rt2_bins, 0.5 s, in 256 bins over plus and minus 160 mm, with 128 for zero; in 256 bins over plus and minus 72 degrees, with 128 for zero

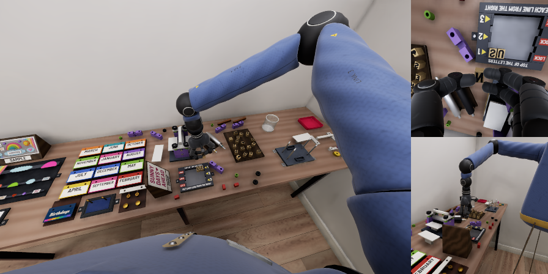R 579 108 103, 6 -14 -99, -41 90 -15, 11, tips 0 -18 159, 15 16 160, -15 16 160. Base. Camera 135 13 762, 66 12 -74, 18 -98 0

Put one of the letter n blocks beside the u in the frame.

0 80 163 103 126 126 125 255 128 128 128 128 128 128 128 128 128 128 128 128
